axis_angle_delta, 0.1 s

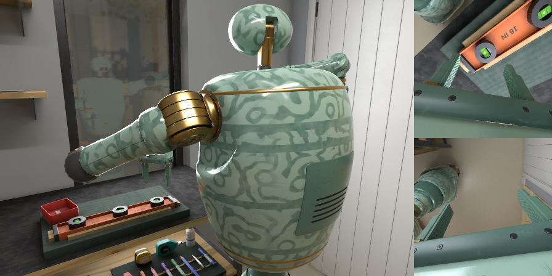R 176 -575 350, 0 0 -100, 0 -100 0, 110. L 398 156 142, 1 0 -100, 78 62 1, 75. Base. Camera -458 536 500, 80 -56 -21, -57 -82 0

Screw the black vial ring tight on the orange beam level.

right position: 0.0 0.0 0.0
left position: -0.9 0.0 2.2; rotation: 0.12 0.53 -0.84 0.3
base: 0.0 0.0 0.0
